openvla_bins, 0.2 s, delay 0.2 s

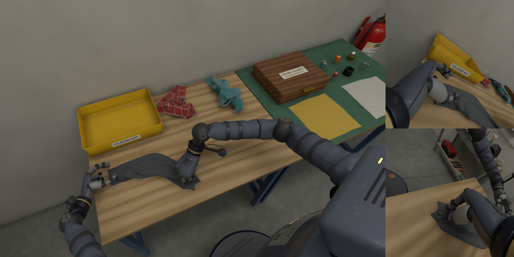R -12 209 900, 0 61 79, -54 67 -51, 0, tips 15 37 126, 24 48 125, 7 51 126, -10 43 56, -22 42 51. L -339 174 892, 74 -37 56, 65 61 -44, 44, tips 15 -17 124, 24 -76 125, 6 -76 125, -10 -40 66, -21 -39 59. Base. Camera 875, -1 -59 -81

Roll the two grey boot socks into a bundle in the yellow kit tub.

128 128 128 128 128 128 0 128 128 128 128 128 128 128 128 128 128 128 128 128 128 128 115 131 122 128 128 128 116 128 128 128 128 128 128 128 128 128 128 128 128 128 128 128 128 128 128
